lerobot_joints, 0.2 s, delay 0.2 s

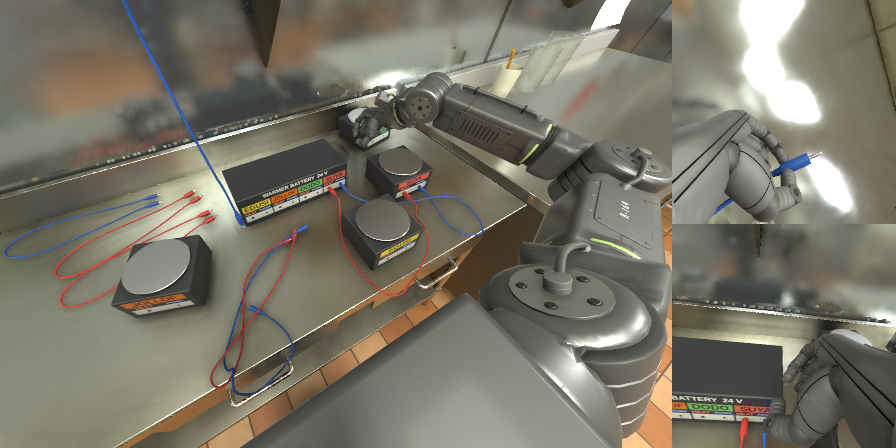R joints 57 79 -52 104 77 -48 56, 560 -356 211, 21 50 -84, 94 -34 3, 10, tips 15 24 90, 15 56 91, 6 37 63, -8 34 55, -18 33 50. L joints 134 10 -55 56 50 -37 130, 468 -21 932, 23 -88 42, -88 -38 -30, 1, tips 15 -28 91, 16 -47 92, 6 -37 55, -8 -36 49, -18 -35 44. Torso joints 790. Base. Head -30 51. Camera 119 -40 554, 54 -32 -78, -51 -86 0
{"right_j1.pos": 56.5, "right_j2.pos": 78.7, "right_j3.pos": -51.5, "right_j4.pos": 104.1, "right_j5.pos": 77.2, "right_j6.pos": -48.2, "right_j7.pos": 56.3, "right_grip.pos": 12, "right_thumb_x.pos": 14.8, "right_thumb_y.pos": 23.6, "right_thumb_z.pos": 90.1, "right_index_x.pos": 14.9, "right_index_y.pos": 55.7, "right_index_z.pos": 91.3, "right_middle_x.pos": 5.6, "right_middle_y.pos": 36.7, "right_middle_z.pos": 62.6, "right_ring_x.pos": -8.0, "right_ring_y.pos": 33.6, "right_ring_z.pos": 55.3, "right_little_x.pos": -17.7, "right_little_y.pos": 32.7, "right_little_z.pos": 49.9, "left_j1.pos": 134.2, "left_j2.pos": 10.4, "left_j3.pos": -54.6, "left_j4.pos": 55.8, "left_j5.pos": 49.7, "left_j6.pos": -37.5, "left_j7.pos": 130.1, "left_grip.pos": 2, "left_thumb_x.pos": 14.5, "left_thumb_y.pos": -28.2, "left_thumb_z.pos": 90.6, "left_index_x.pos": 16.1, "left_index_y.pos": -46.7, "left_index_z.pos": 91.6, "left_middle_x.pos": 5.6, "left_middle_y.pos": -37.4, "left_middle_z.pos": 54.6, "left_ring_x.pos": -8.0, "left_ring_y.pos": -35.9, "left_ring_z.pos": 48.9, "left_little_x.pos": -17.8, "left_little_y.pos": -34.9, "left_little_z.pos": 43.8, "t1.pos": 789.8, "forward.pos": 0.0, "left.pos": 0.0, "turn_left.pos": 0.0, "pan.pos": -30.4, "tilt.pos": 51.2}

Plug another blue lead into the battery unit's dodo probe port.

{"right_j1.pos": 56.5, "right_j2.pos": 78.7, "right_j3.pos": -51.5, "right_j4.pos": 104.1, "right_j5.pos": 77.2, "right_j6.pos": -48.2, "right_j7.pos": 56.3, "right_grip.pos": 13, "right_thumb_x.pos": 14.8, "right_thumb_y.pos": 23.6, "right_thumb_z.pos": 90.1, "right_index_x.pos": 14.6, "right_index_y.pos": 56.4, "right_index_z.pos": 91.3, "right_middle_x.pos": 5.6, "right_middle_y.pos": 36.7, "right_middle_z.pos": 62.7, "right_ring_x.pos": -8.1, "right_ring_y.pos": 33.9, "right_ring_z.pos": 54.7, "right_little_x.pos": -17.7, "right_little_y.pos": 32.9, "right_little_z.pos": 50.5, "left_j1.pos": 134.2, "left_j2.pos": 10.4, "left_j3.pos": -54.6, "left_j4.pos": 55.8, "left_j5.pos": 49.7, "left_j6.pos": -37.5, "left_j7.pos": 130.1, "left_grip.pos": 0, "left_thumb_x.pos": 15.6, "left_thumb_y.pos": -32.7, "left_thumb_z.pos": 89.2, "left_index_x.pos": 16.3, "left_index_y.pos": -42.4, "left_index_z.pos": 89.5, "left_middle_x.pos": 5.6, "left_middle_y.pos": -37.4, "left_middle_z.pos": 53.9, "left_ring_x.pos": -8.1, "left_ring_y.pos": -36.0, "left_ring_z.pos": 49.0, "left_little_x.pos": -18.2, "left_little_y.pos": -35.3, "left_little_z.pos": 43.3, "t1.pos": 789.8, "forward.pos": 0.0, "left.pos": 0.0, "turn_left.pos": 0.0, "pan.pos": -30.4, "tilt.pos": 51.2}
